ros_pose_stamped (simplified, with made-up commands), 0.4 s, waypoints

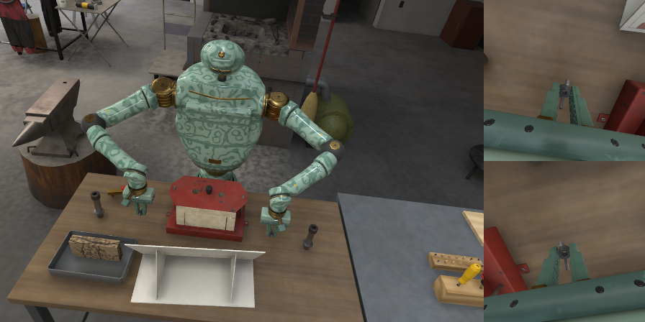R 446 -264 52, 1 1 -100, 0 -100 -1, 17. L 482 273 54, 1 1 -100, -5 -100 -1, 17. Base. Camera 1342 89 1108, -78 2 -63, -6 99 10
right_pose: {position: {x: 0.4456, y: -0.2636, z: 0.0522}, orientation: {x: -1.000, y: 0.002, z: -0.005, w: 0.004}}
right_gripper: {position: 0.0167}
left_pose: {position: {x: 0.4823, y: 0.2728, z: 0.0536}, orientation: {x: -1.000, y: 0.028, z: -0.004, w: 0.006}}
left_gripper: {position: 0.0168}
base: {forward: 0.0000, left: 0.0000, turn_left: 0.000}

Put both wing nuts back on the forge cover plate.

right_pose: {position: {x: 0.4210, y: -0.1953, z: 0.1786}, orientation: {x: -1.000, y: 0.002, z: -0.003, w: 0.004}}
right_gripper: {position: 0.0000}
left_pose: {position: {x: 0.4393, y: 0.2035, z: 0.1791}, orientation: {x: -1.000, y: 0.011, z: 0.000, w: 0.006}}
left_gripper: {position: 0.0000}
base: {forward: -0.0001, left: -0.0001, turn_left: 0.000}
